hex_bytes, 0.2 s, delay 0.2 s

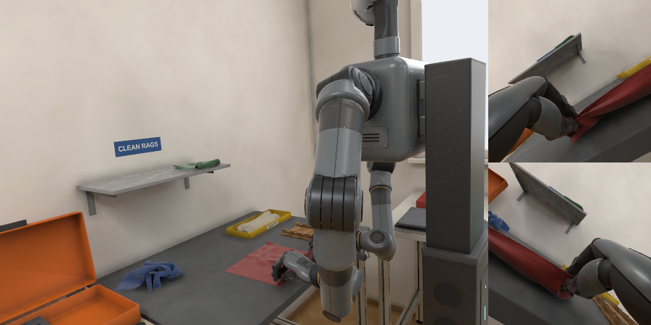R 205 468 1103, -64 67 38, -53 -74 41, 0, tips 15 41 124, 24 50 125, 6 53 127, -13 48 121. L 77 466 935, -50 67 55, 53 74 -42, 0, tips 16 -39 124, 24 -51 125, 6 -48 125, -13 -48 121. Base. Camera 502, -1 13 99, 100 8 0

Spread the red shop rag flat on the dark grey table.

7FC7F27EE7838027FBFFF8008008008008008008008008008008008007FA8127F386F80280CFFF800800800800800800800800800800800800800800800
